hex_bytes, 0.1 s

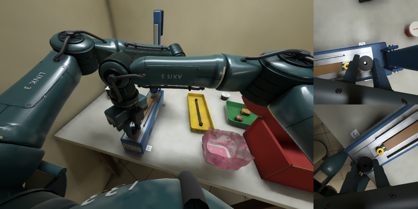R -78 296 214, 1 100 0, 60 0 80, 28. L -13 294 471, -39 88 27, 60 1 80, 26. Base. Head 14 40. Camera 403, 0 65 76, 100 0 0

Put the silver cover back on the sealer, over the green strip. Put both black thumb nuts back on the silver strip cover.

7F77F88138038008E0D467F88008177897EE8C0D97800800800800800
